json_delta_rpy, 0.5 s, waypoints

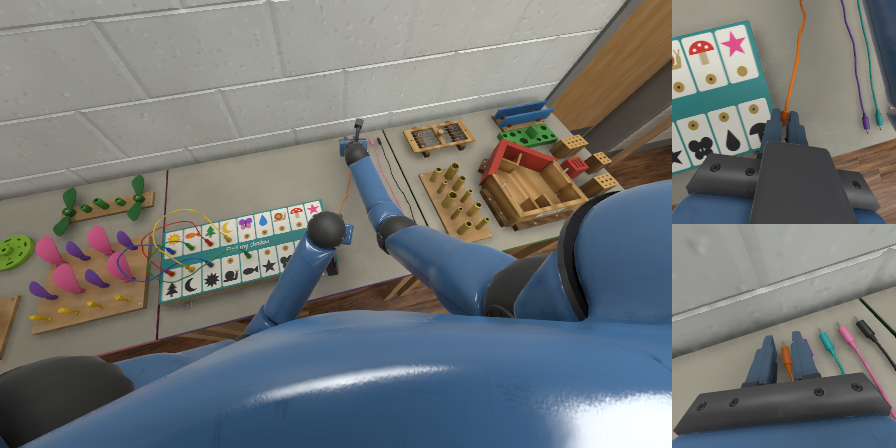R 800 -216 47, 85 -12 -51, -13 -99 0, 23. L 391 -77 116, 37 -16 -91, -38 -92 1, 11. Base. Camera 92 -13 769, 45 -9 -89, -20 -98 0

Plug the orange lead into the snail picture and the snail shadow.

{"right": {"position": {"x": -1.9, "y": 2.2, "z": -3.6}, "rotation": {"roll": 0.0, "pitch": -0.8, "yaw": 0.2}}, "left": {"position": {"x": 2.1, "y": 1.5, "z": 1.4}, "rotation": {"roll": 0.4, "pitch": -1.5, "yaw": -0.3}, "grip": 0.00}}
